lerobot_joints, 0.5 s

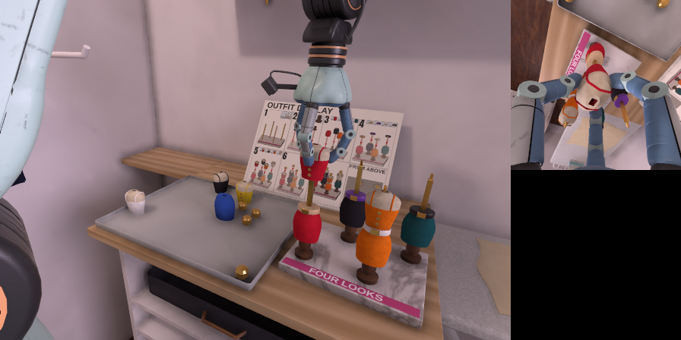R joints 40 12 96 4 68 -15, 357 -291 232, -2 1 -100, 90 -44 -2, 36, tips 0 -27 147, 22 12 147, -23 13 146. Torso joints 303. Base. Camera -143 -244 385, 93 11 -36, 13 -99 3
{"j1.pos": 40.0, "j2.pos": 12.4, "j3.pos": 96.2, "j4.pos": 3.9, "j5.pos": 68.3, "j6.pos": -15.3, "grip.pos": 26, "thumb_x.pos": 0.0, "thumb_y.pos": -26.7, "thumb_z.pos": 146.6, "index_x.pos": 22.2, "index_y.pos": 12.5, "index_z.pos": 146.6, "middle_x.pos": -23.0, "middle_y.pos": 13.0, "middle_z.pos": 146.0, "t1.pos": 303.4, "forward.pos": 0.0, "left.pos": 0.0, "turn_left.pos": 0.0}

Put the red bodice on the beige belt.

{"j1.pos": 39.8, "j2.pos": 13.8, "j3.pos": 98.9, "j4.pos": 4.1, "j5.pos": 64.1, "j6.pos": -15.3, "grip.pos": 15, "thumb_x.pos": 0.0, "thumb_y.pos": -15.7, "thumb_z.pos": 142.6, "index_x.pos": 12.0, "index_y.pos": 4.5, "index_z.pos": 142.3, "middle_x.pos": -13.0, "middle_y.pos": 5.9, "middle_z.pos": 142.0, "t1.pos": 303.4, "forward.pos": 0.0, "left.pos": -0.1, "turn_left.pos": 0.0}
